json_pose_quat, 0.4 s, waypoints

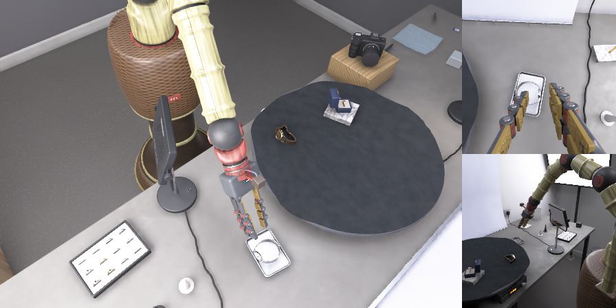R 856 61 162, 53 10 -84, 33 -94 9, 36. Camera 1194 -142 1012, -55 21 -81, 37 93 0
{"arm": {"position": [0.856, 0.061, 0.162], "rotation": [0.002, -0.944, -0.175, -0.279], "gripper": 0.036}}

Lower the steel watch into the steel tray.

{"arm": {"position": [0.851, 0.062, 0.182], "rotation": [0.003, -0.945, -0.174, -0.276], "gripper": 0.094}}
